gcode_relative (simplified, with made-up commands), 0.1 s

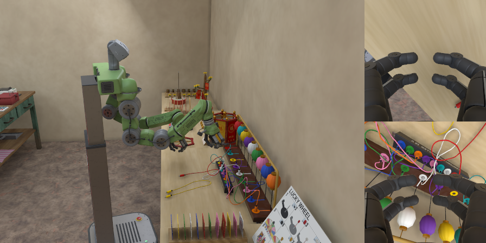R 543 -341 231, 28 -9 -96, -26 95 -16, 21, tips 18 -19 131, 18 18 130, -18 19 130, -18 -19 131. L 419 9 66, 2 -1 -100, 71 -70 2, 21, tips 19 18 131, 18 -18 131, -18 -19 131, -18 19 131. Base. Camera -169 -1919 1019, 29 89 -34, 95 -31 0

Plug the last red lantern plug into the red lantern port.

T1 G91 G1 X0.0 Y0.0 Z0.0 A0.0 B0.0 C0.0 S20.9
M100 (base) 1.2 0.0 -0.4
